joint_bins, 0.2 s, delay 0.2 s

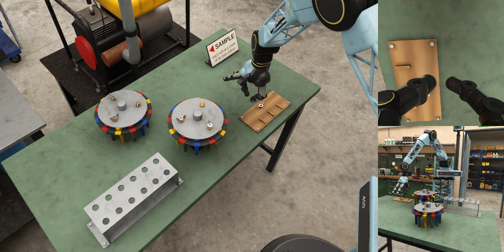R joints 32 49 -18 99 25 35 -33, 551 -499 111, 3 -2 -100, 84 -54 4, 13, tips 0 -19 176, 30 124 157, 0 17 178, -30 124 157. Torso joints 649. Base. Camera 499 382 1036, 21 -56 -80, -94 -35 0

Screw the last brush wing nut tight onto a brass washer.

137 134 130 125 126 127 116 23 128 128 128 128 128 128 128 128 128 128 128 128 129 128 128 128
